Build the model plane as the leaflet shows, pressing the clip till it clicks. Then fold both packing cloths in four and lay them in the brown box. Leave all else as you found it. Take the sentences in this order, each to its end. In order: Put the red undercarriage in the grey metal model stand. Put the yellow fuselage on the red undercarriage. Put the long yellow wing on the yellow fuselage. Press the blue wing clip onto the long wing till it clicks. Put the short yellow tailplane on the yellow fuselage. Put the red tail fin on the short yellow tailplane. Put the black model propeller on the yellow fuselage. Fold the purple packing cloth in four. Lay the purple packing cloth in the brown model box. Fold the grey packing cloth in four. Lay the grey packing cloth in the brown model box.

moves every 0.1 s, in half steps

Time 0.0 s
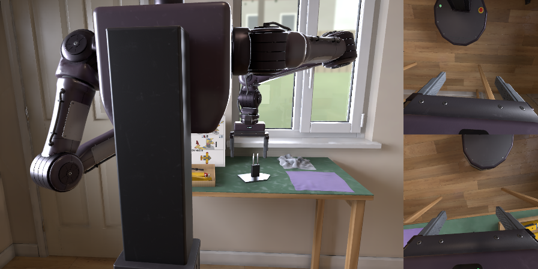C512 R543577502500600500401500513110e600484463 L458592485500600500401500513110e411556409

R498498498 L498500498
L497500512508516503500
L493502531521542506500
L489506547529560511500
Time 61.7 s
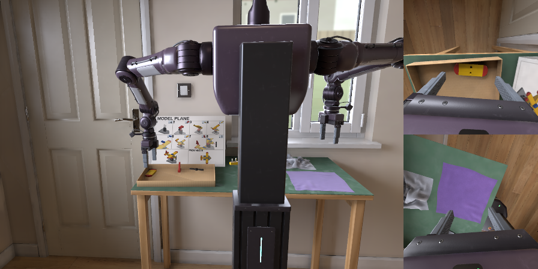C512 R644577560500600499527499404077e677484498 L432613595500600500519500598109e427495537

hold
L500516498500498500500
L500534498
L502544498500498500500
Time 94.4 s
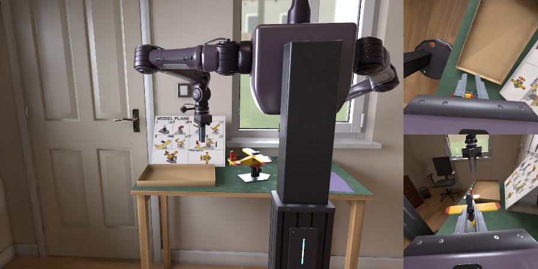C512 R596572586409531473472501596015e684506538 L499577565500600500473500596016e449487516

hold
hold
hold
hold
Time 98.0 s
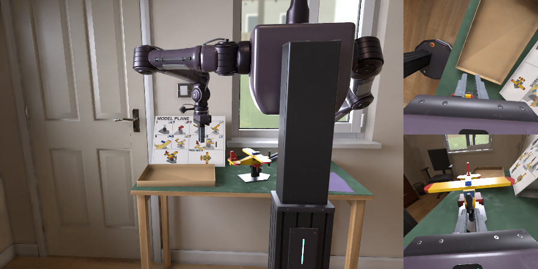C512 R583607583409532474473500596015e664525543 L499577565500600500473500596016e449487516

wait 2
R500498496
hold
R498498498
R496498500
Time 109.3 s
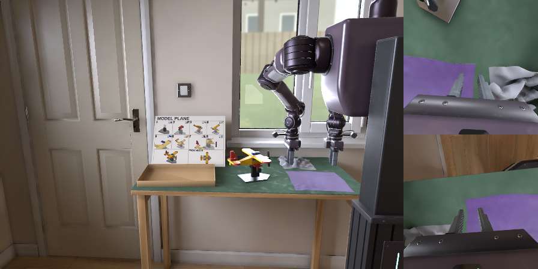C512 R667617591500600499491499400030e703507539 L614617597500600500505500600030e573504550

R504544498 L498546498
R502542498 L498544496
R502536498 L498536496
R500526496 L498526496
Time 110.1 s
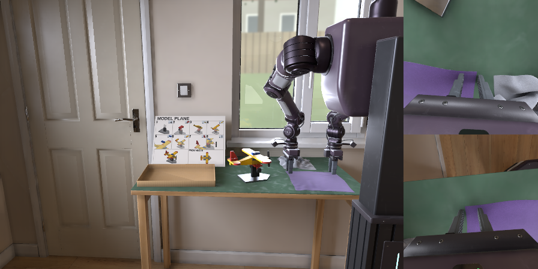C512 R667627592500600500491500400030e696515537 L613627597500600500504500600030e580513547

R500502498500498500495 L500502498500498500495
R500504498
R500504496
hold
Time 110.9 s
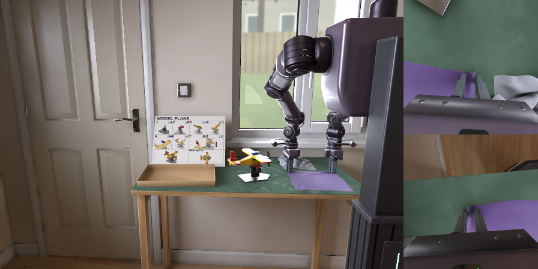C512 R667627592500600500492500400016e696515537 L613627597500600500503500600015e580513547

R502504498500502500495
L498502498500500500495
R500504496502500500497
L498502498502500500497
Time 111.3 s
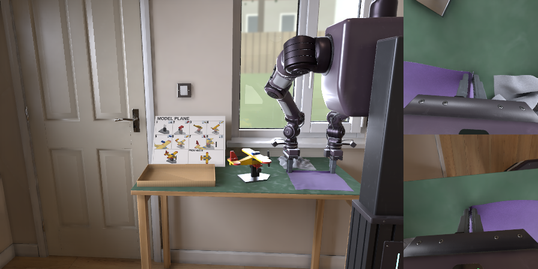C512 R667627591500600500492500400006e696515537 L614627597500600499503501600010e580513547

R502504498500500500497
L498502498500500500497
hold
hold
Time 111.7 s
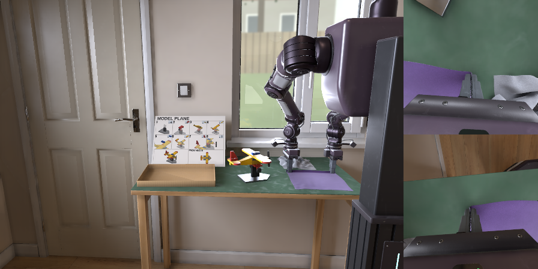C512 R667627592500600499492499400002e695515537 L614627597500600499503501600002e580513547

R499480486 L497480486
R497458472502500500505 L495456471e448460513
R496440459e564456504 L494438459502502498505e436448516
R494436445 L494436445
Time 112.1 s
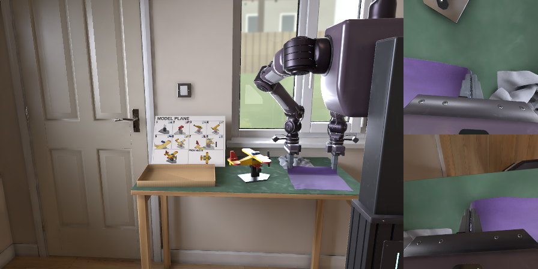C512 R666618586500600501492500400002e706509538 L613618591500600500504500600002e569505549

R494436441 L492438441500502500500
R492442441 L490442441
R492442445 L492442445498504500500
R492446445 L492446445
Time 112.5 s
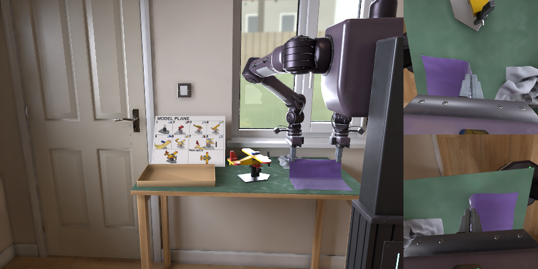C512 R665605573500600501492501400002e718502536 L611605578501600500507500600002e556497548

R494466437 L493466435500502502500
R493492427 L493490427500504500500
R493520429500502500500e511512493 L493520427e487508493
R494542437 L495542435500502500500e496520496
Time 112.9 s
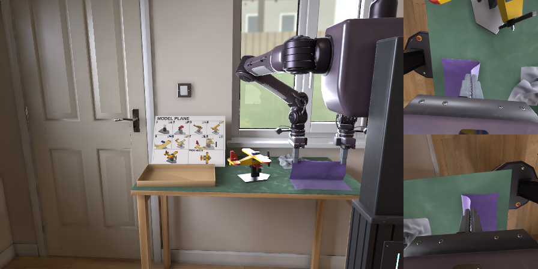C512 R663606558500600501491501400002e724501533 L609605563500600500508500600002e549495546

R495558447 L495558447500502500500
R496566457 L496566457
R498568460 L496568461
R498564460 L496564461
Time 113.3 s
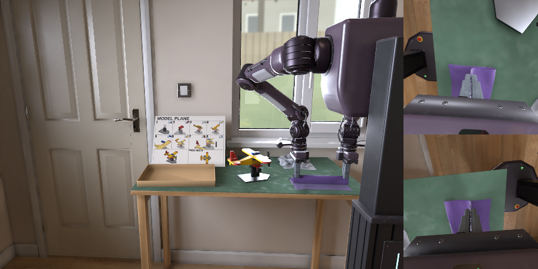C512 R662620549500600500491500400002e723509531 L608620554500600500509500600002e550504545

R496544457 L496544457
R496522459500500500520 L496522459500500500520
R498506476500498500500 L498508476
R501502492 L499502490500498500500
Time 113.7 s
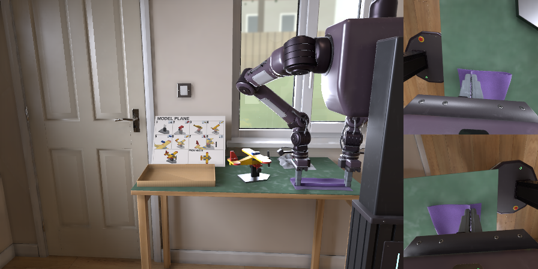C512 R662625543500600500492500400002e723514530 L608625548500600500509500600002e549508543

hold
R500500498 L500498500
hold
hold
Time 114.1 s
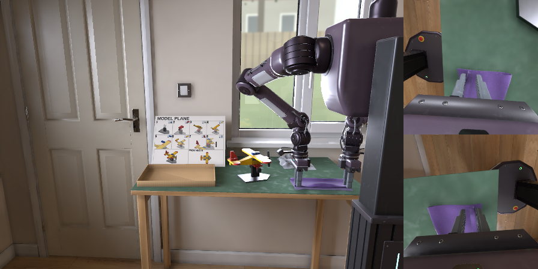C512 R662625543500600500492500400022e723514530 L608625548500600500508500600022e549509543

hold
hold
hold
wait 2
R500476498500500498500 L500478496e501484506
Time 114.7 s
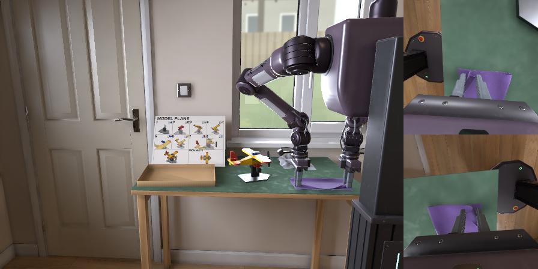C512 R662625543500600500492500400022e723514530 L608625548500600500508500600022e549508543

R498452496500502498500e509474507 L502454498502504500500
R493438493502516500500e512470505 L508438517502516500500
R485434488502532502534 L516434536500530498534
R474450481500548504500 L533450552498548496500
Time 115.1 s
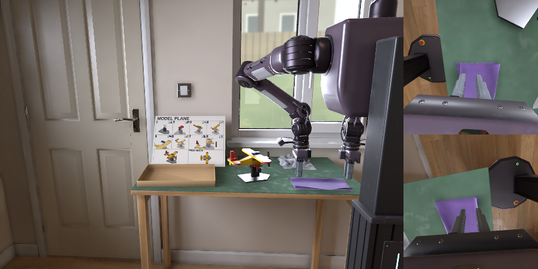C512 R660613541499600501479501402022e725509530 L610613552501600501520499598022e549500545

R462470478501560506500 L545470557496562496500
R454488479502566504500 L549486551496568496500
R451496487504570504500e469526507 L552496539496568496500
R448504493504570504500e465528507 L552504527496568496500
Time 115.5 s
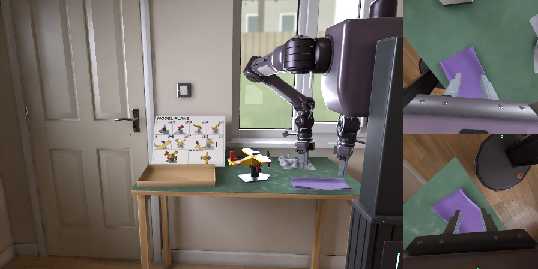C512 R651609538497600504436501424050e722514531 L620609563504600496565500576049e559496549

R450508501504570504500e461532504 L553508517496570496500
R455512509506570505500e460532502 L550512507496570496500
R458514516506568503500 L544514500496566496500
R464514520506562503500 L535512495496562498500
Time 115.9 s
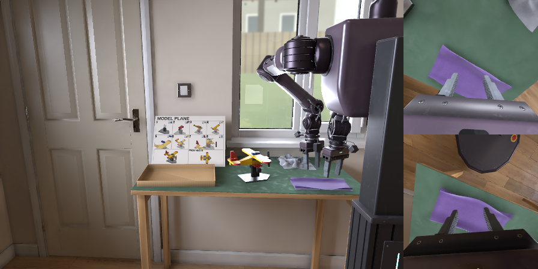C512 R640612540497600509406500467056e713521531 L631612566504599491594500534056e574495552

R472512521506552501500 L527510493496554500500e560496500
R485506513504532500500 L517506494498532500500
hold
hold
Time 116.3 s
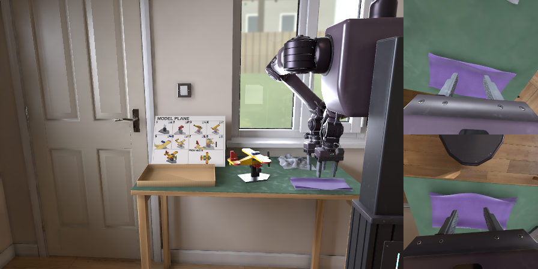C512 R636613543499599512400500492056e708524531 L635613565501599488600500508056e582495552

R500500498
R500502500500502500500 L498502498500502500500
R498518500500518500500 L502516496500518500500e512524497
R494534497500532500500 L506534497500530500500e517544492
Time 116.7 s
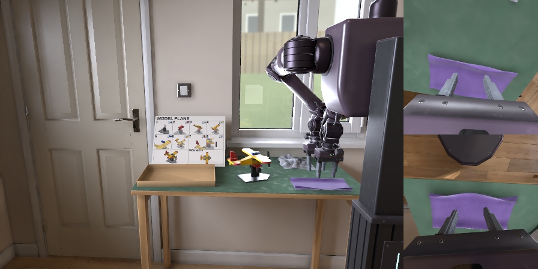C512 R636615543500599512400500497056e707525530 L635615565500599488600500502056e583496551

R492548497500522500500 L506548497500522500500e519554488
R492554499 L504554496500508500500
R496546498502502500500 L502546496
R500530498 L500530498
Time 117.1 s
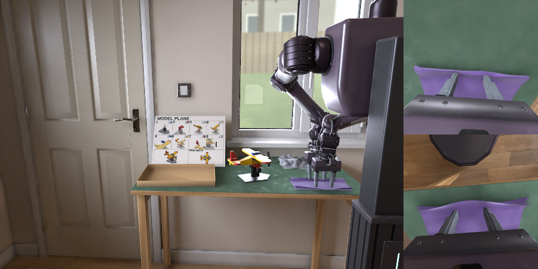C512 R635626543501599512400500508056e704530528 L636626564499599487600500492056e587506549

R500514498 L500512498
hold
hold
R500506498498498500490 L500504498500500500490
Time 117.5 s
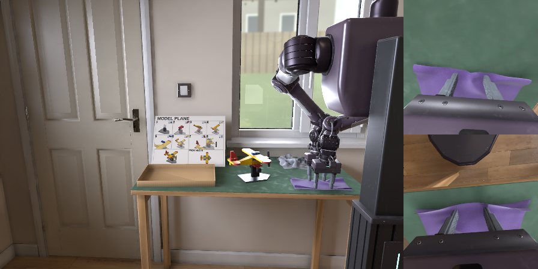C512 R635627543501599512400500508056e703530528 L636627564499599488600500492056e588507548

R500504498498498500490 L500506498500498500490
R500504498500500500490 L500506498498498498490
L498506498498500498500
R502504498500500500490 L498506498500500500490
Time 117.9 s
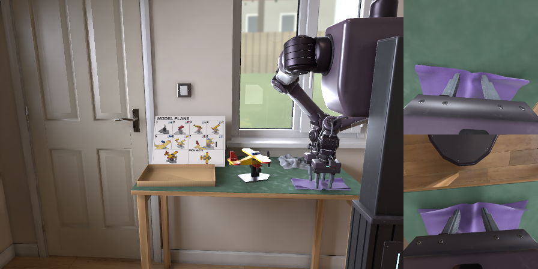C512 R635627543501599512400500508047e703530528 L636627565499599487600500493046e587507548

R502504498500498500490 L500506496500500500490
R502504498500500500490 L500506496500500498490
L498506496500500498490
R500504498500500500490 L498506496500500500490
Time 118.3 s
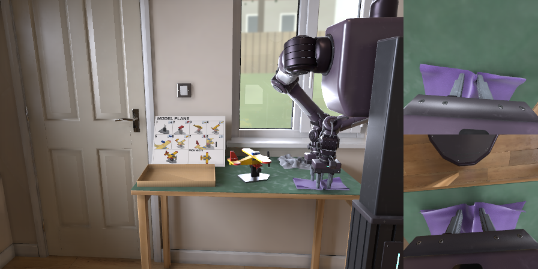C512 R635627543501599512400500508037e704530528 L636627565499599488600500493027e587507549

R500504498500498500490 L500506496498500500490
R502504496500500500490 L500506496498500500490
R502504496500502500490 L500506496500500500491
R502504498500500500490 L498506496500500500493
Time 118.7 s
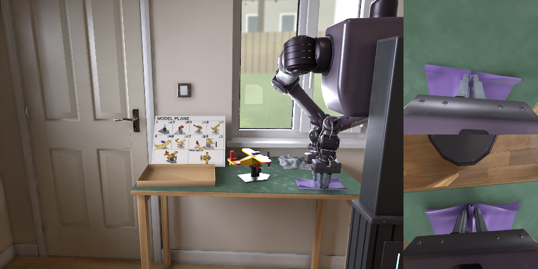C512 R635627543501599512400500508018e704530528 L637627565499599488600500492008e588507548

R500504498500500500491
R502504496500500500495
R502504496500500498495 L498506498
hold
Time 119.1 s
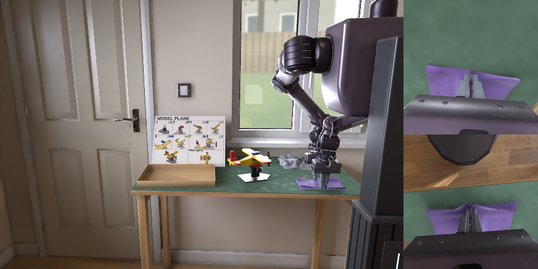C512 R635627543501599513400500508003e704530528 L637627565499599488600500492007e588507548

hold
hold
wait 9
R502480496498498500500e503488508 L496480498
R502452496498496500500e511478515 L496452498500496500500
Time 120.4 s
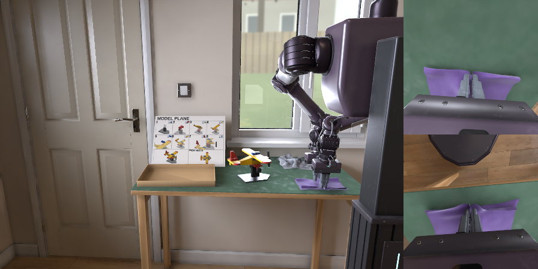C512 R635626543501599512400500508003e704530528 L636626564499599487600500492006e587506549

R502422502500490500500e514468518 L496422504500490498495
R506406501500484500500e518460520 L492406501500484500500
R508398505500474500500e519440528 L487396505500474500500
R511400511500460500500e518410538 L481398508500462500500
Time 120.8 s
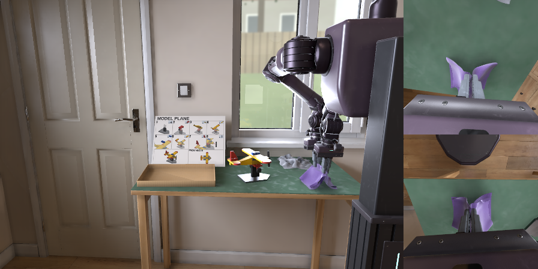C512 R636606544499599512400499495003e708520533 L635607565501599488600499505006e577495552

R516404520498450498500e518388538 L477402512500450500500
R518410524498444498500e519380528 L475410513498444500500
R515414530498442500500e518386516 L474414515498442500500
R515418534500440500500e524416502 L474418515500440502500
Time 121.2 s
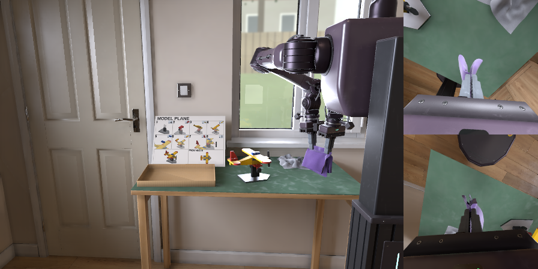C512 R639586550495599510411500455003e713495539 L630586569506599489590499544002e563486551

R514422540500438500500e522438496 L476422516500438502500
R512428543498438500500e517444494 L478426514500438500500e461474488
R511432547500438500500e505430494 L479430512500438500500e467460487
R507434549500436498500e497430494 L479434512500436500500e471460487
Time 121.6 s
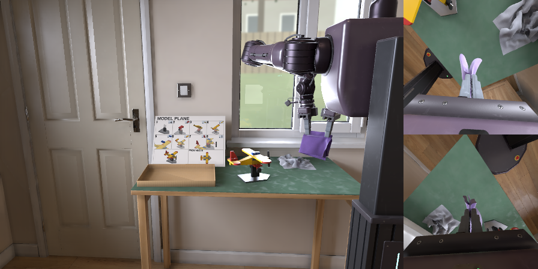C512 R642570560490599507441500419003e717480538 L625570572510599493559499580002e553478548

R505438549500438498500e490448495 L481440508500436500500e477466488
R503442547500440500500 L485444507498440500500e483462486
R502452540500448500500 L491452505498448500500e491466489
R501464532500458500500 L494462501500460502500e497470492
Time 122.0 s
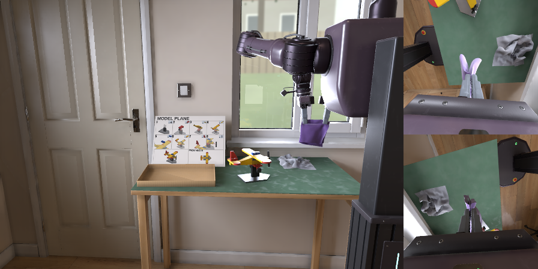C512 R643558571489599502482500402003e715470537 L621558575513599498518500598002e548470544

R502478518500476500500 L496478500500476502500e502480496
Le504494500
hold
hold
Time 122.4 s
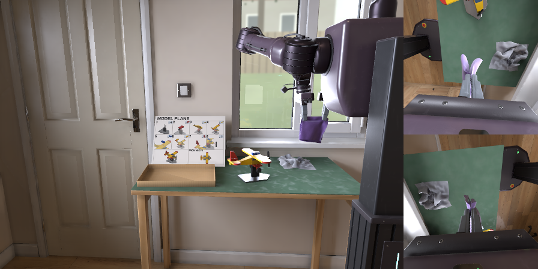C512 R643555573488599500492499400003e713468537 L621555575512599499508500600002e548468543

B500501500
B500504500
B500509500
B500514500
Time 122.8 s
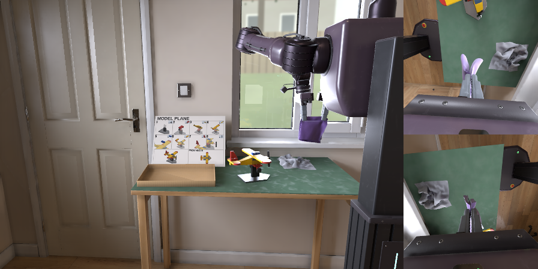C512 R642555573488599500492500400003e712468537 L620555575512599499508500600002e546468544

B500520500
B500525500
B500529500
B500533500
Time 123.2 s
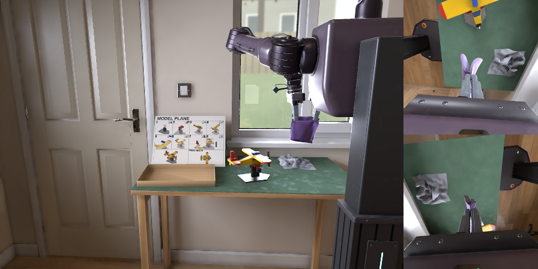C512 R631555574488599500492500400003e701468538 L609555576512599499508500600002e536468544

B500538500
B500542500
B500546500
B500549500
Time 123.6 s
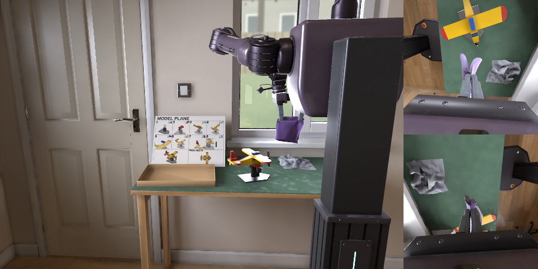C512 R613555576488599500492500400003e683468539 L591555577512599499508500600002e518468546

B501553500
B501556500
B500558500
B500560500
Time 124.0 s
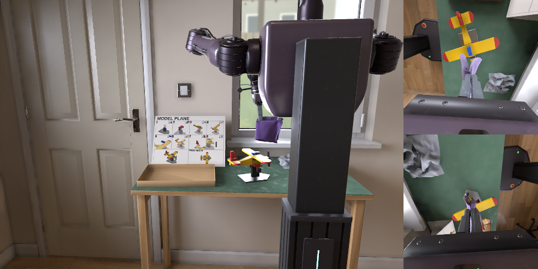C512 R591555578488599500492500400003e659468541 L570555579512599499508500600002e493468548

B500562500
B500563500
B500564500
B501565500
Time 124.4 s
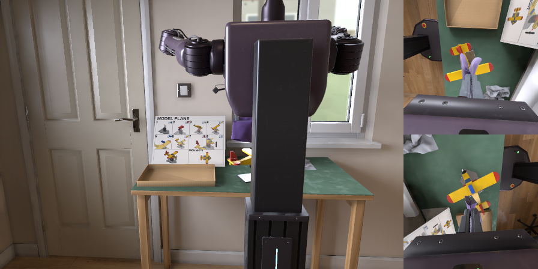C512 R560555580488599501492500400003e631468544 L539555582512599499508500600002e465468550

B501566500
B500565500
B500564500
B500563500
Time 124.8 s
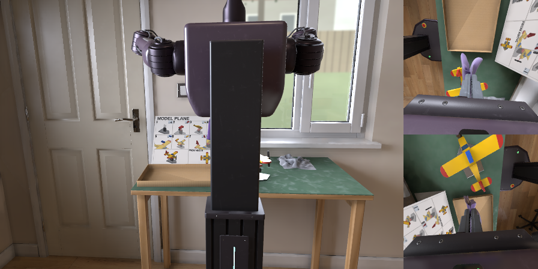C512 R531555583488599500492499400003e602468546 L510555584512599499508500600002e437468553

B500562500
B500560500
B500559499
B500556499
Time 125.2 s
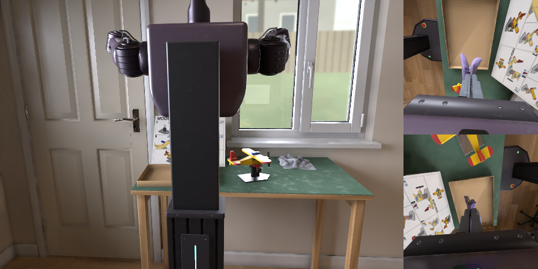C512 R505555585488599500492500400003e575468548 L483555586512599499508500600002e410468555

B501553500
B501550501
B500546500
B500542500
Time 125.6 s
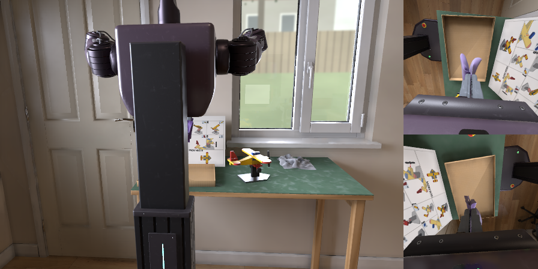C512 R482555587488599500492499400003e553468550 L460555589513599499508500600002e388468557

B500538500
B500535500
B500530500
B500525500
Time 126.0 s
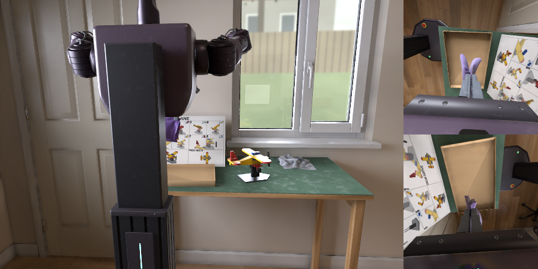C512 R467555588488599501492500400003e538468551 L445555590513599499508500600002e372468558

B500520500
B500515500
B500510500
B500505500
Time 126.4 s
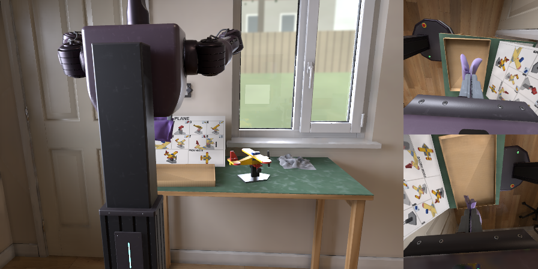C512 R460555589488599500492500400003e531468552 L438555590513599499508500600002e365468559

hold
hold
hold
hold
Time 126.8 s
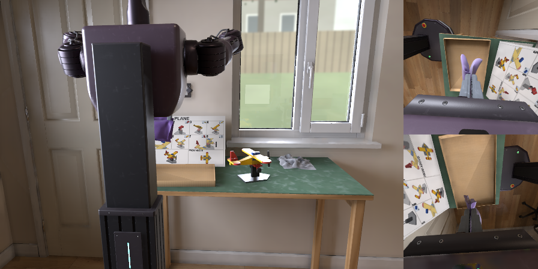C512 R460555589488599500492500400003e530468552 L438555590512599499508500600002e365468559

R499520510 L499520510500498500500
R500542524500498500500 L500542522
R502560536500496500500 L501560532500496500500
R504570543500496500500 L500570538
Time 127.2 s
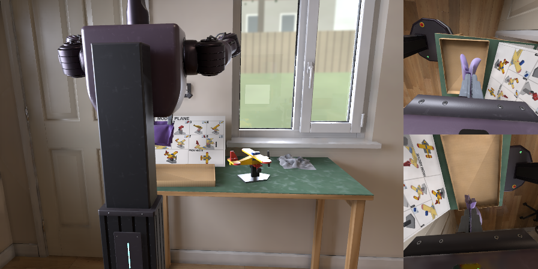C512 R460563594488599500493499400003e527473554 L438563595512599499507500600002e368472561

R502576538500496500500 L502574536500496500500
R503576534502496500500 L501574532502494500500
R501576528502496500500 L501576528e533538513
R502578522e465544511 L500580520502498500500
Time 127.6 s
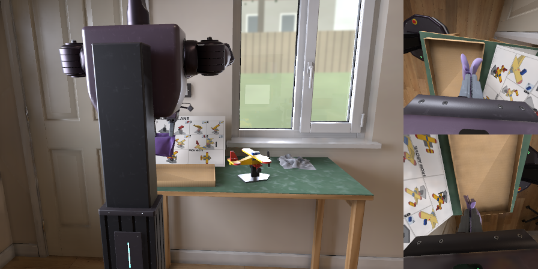C512 R460580602488599499496499400003e520483557 L438581603512599499504500600002e373481564

R501582508504498500500e471542505 L499582508
R501582494506500501500 L501582494504498500500
R501580474510500501500 L501578474510500499500
R500572458514500501500 L498572458514500499500
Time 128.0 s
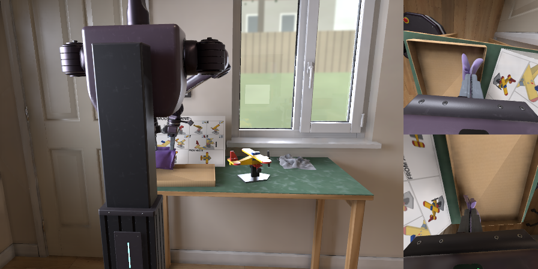C512 R460599602488599503497503400003e518492557 L438599602512599502504497600002e376490565

R499562446516500500500 L497564445516500500500
R500558440518500500500 L498558439518500500500
R500556438520500500500 L498556438520500500500
R498554436522500498500e513530491 L498554436520498500500
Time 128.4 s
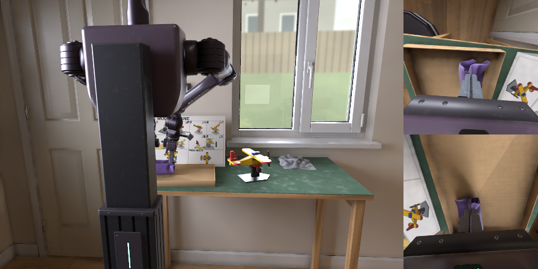C512 R459612589488598516497516401003e524500555 L438613590512598515504484599002e372498563

R498548436524500498500e505528492 L498548436524500498500
R498540438524500498500 L498538438526500499500e480548482
R499526446522500500500e511536487 L497526445522500498500e480546480
R500516460518500500519e518536484 L498516460518500500519e485536484
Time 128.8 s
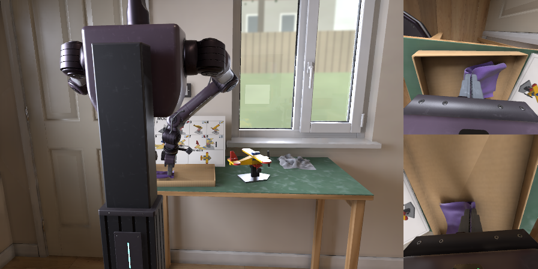C512 R459621576489594533497533406003e526507553 L437621577513594532503467594002e368508560

R502508478510500501500e513522489 L500508480510498499500
R501502492504498500500
hold
hold
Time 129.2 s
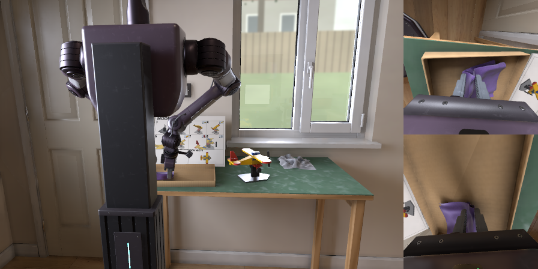C512 R459622574489592538498538407022e527510552 L437623575513592536502463593021e367510559

L500498496
hold
hold
hold
